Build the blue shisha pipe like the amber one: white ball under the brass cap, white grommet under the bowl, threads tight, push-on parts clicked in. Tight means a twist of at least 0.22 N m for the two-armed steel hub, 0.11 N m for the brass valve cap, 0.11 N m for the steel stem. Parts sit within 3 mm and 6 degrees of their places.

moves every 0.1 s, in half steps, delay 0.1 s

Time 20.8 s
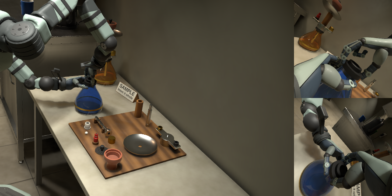C528 R458668602500600500455500589049t513506604i521568605m504569605r491536547e443564573 L460673604592499461461500408046t514495604i518438605m505435605r491428602e352640603

R496492499500500500500t502534493i498484498m500484496
R496492499500502500500t500512499i499494499m500494499
R496492499500504500500t500499500i501500500m500501500
R496494499500500500500i501500500
R498494500500496500500t501500500i500501500
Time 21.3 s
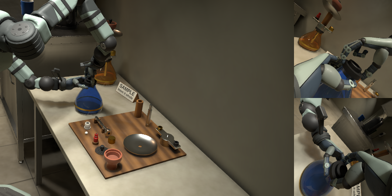C528 R458668602500600500456500590053t512504604i521569605m504571605r491536547e443564573 L460673604592499460460500408046t514495604i518438605m505435605r491428602e352639603

Rt501500500m500501500
Rt501498500i500503500m500502500
R498492502t500494499i500507500m500507500r500499502
R498484500t500494500i500509500m501509500r500499504
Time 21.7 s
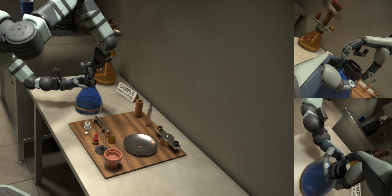C528 R458667602500600500455500589056t513503604i521572605m504572605r491536547e443564573 L460673604592499460460500408046t514495604i518438605m505435605r491428602e352639602

R501470494500498498500t500494500i499510500m501511500r500500505
R503460488501492496500t500496500i499507500m501508500r500499505
R510458471503478488500t500498500i500503500m500504500r500499504
R520464454508464481500t500504500i500497500m500497500r500499504
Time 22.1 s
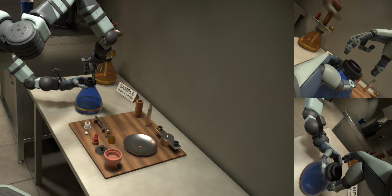C528 R459660600502600501450500587075t513496604i520583605m505584605r491535552e441559571 L460673604592499460460500408046t514495604i518438605m505435605r491428602e352640603

R529482433515446476500t500508500i500492500m500493500e541482465
R537502418522434471500t500511500i500490500m500490500e569490450
R542520410528428471500t500511500i500489500m500489500e588504439
R542530410530424472500t500506500i500494500m500490500e595522435
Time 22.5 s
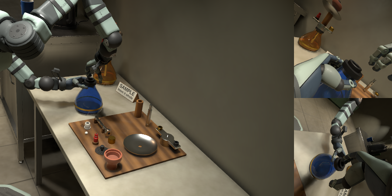C528 R466657585518596519420503560058t513504604i520574605m505576605r491534555e449555564 L460673604592499460460500408046t514495604i518438605m505435605r491428602e352640602

R541538412533422476500t500505500i500495500m500495500e598538426
R541542412539422481500t500504500i500498500m500499500e597556421
R543546417540424489500t501518498i499491500m500494499r500500498e592570413
R543548419541426493500t500502500i500499500m500498500r500499500e583582404
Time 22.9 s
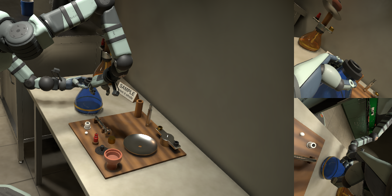C528 R476665567511584554401507509045t513511604i520568605m505569605r491534555e470563548 L460673604592499460460500408046t514495604i518438605m505435605r491428602e352640603

R544554421540428499500t499497500e572598396
R540556426538432503500t499492501r500500501
R534550440528448504500
R526542455518466504500
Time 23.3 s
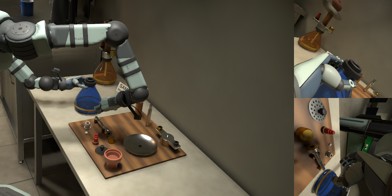C528 R484676552477564573409512461042t512512604i520567605m505567605r491533555e486584527 L460673604592499461461500408046t514495604i518438605m505435605r491428602e351640603

R519536464514474504500
R516530472508484501500
R512522481504492501500
R505512493
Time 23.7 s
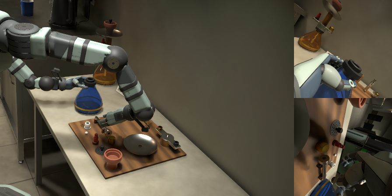C528 R488684544463557573416514447043t512511605i520567605m505567605r491534555e488601512 L460673604592499460460500408046t514495604i518438605m505435605r491428602e351640603

hold
hold
hold
hold
R498498500
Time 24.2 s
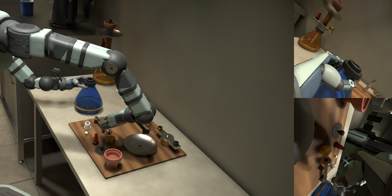C528 R489685544462556573416514447043t512511605i520567605m505567605r491534555e488604510 L460673604592499460460500408046t514495604i518438605m505435605r491428602e351640603

R496498499
R496498501
hold
hold
hold
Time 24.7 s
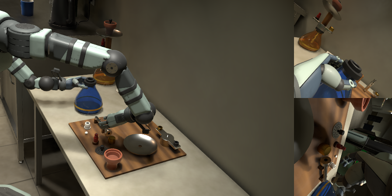C528 R489684544462556574416514447043t512511605i520567605m505567605r491534555e488604510 L460673604592499460460500408046t514495604i518438605m505435605r491428602e351640603

R498504500
R498514500
R498526500
R500534500t500503500i500498500m500498500
R500540498498502498500t500506500i500495500m500495500
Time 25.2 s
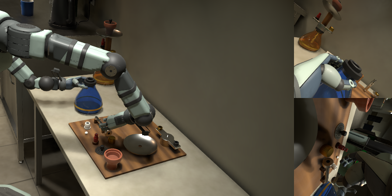C528 R489688544462556573417514447043t512511605i520567605m505567605r491534555e487607510 L460673604592499460460500408046t514495604i518438605m505435605r491428602e351640603

R500540498t500506500
R498530502t500505500i500495500m500495500
R498518500t500505500i500495500m500495500
R498508500t500499500i500495500m500495500
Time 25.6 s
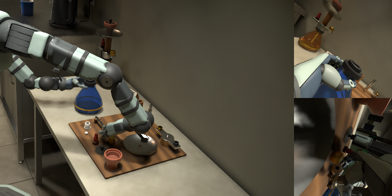C528 R489696544463557573416514447033t512517605i520562605m505562605r491534555e485616509 L460673604592499460460500408046t514495604i518438605m505435605r491428602e351640603

Rt500499500i500495500m500495500
Ri500495500m500495500
Ri500495500m500495500
Rt501502500i500499500m500499500
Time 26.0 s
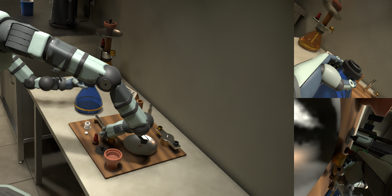C528 R489697544463557573416514447029t512515605i520557605m505557605r491534555e485617508 L460673604592499460460500408046t514495604i518438605m505435605r491428602e351640603

Rt501512498i499497499m500497499r500500499
Rt502521495i499494498m500494497r500500497 Lt496456487
Rt502526493i499490497m500490496
Rt502523493i499489496m500490495
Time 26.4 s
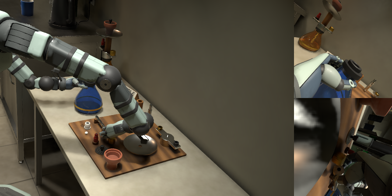C528 R489697544463557573416514447026t512517605i520556605m505556605r491534554e485617508 L460673604592499460460500408046t514495604i518438605m505435605r491428602e351640603

R498498500500500502500t502524493i498487496m500488495r500500498
R498498500499502504500r500500498
Rr500500498
hold
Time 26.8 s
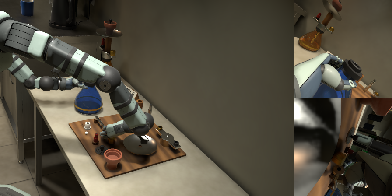C528 R489697544463557574415512448024t512518605i520555605m506555605r491534551e485618507 L460673604592499461461500408046t514495604i518438605m505435605r491428602e351640603

Rr500501498
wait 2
R496494499r500501498
R496486501
R498474504498502498500
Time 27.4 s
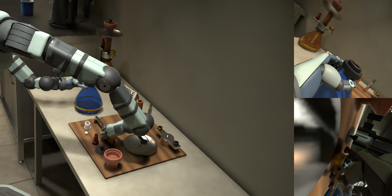C528 R489697544463557574415512448024t512518605i520555605m506555605r491535549e485618508 L460673604592499461461500408046t514495604i518438605m505435605r491428602e351640603

R495462505496504498500e508474515
R489462509496506499500e513458526
R487468508494508499500e514446536
R492472503492510497500e511440538
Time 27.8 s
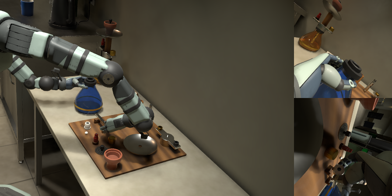C528 R488690545466559573414512450024t512518605i520555605m506555605r491536547e486612511 L460673604592499461461500408046t514495604i518438605m505435605r491428602e351639603

R494474501492510497500e508446533
R496476499492512497500e502456531
R496476503492512497500e498458530
R493474505492510497500e500454528
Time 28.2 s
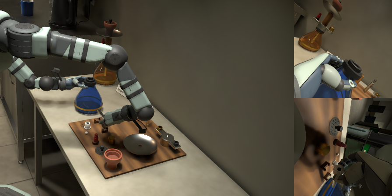C528 R488685546473563573410511457024t512518605i520555605m506555605r491536547e488601520 L460673604592499461461500408046t514495604i518438605m505435605r491428602e351639603

R486462514484522496500e490426547
R481444526472540495500e478392560
R477432535463550493500e462372560
R473428539458556497500
